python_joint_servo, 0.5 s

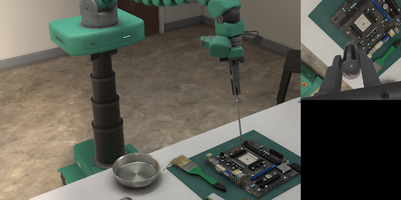R joints -25 30 12 -5 1 32 118, 830 99 252, 20 2 -98, 87 -47 16, 27. Torso joints 394. Camera 1759 -755 846, -77 44 -46, 52 85 -4
arm.servo_j([-0.437, 0.523, 0.215, -0.080, 0.021, 0.564, 2.068])
arm.gripper.move(0.027)
torso.move(0.394)

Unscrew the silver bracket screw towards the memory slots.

arm.servo_j([-0.428, 0.527, 0.210, -0.080, 0.025, 0.561, 2.067])
arm.gripper.move(0.000)
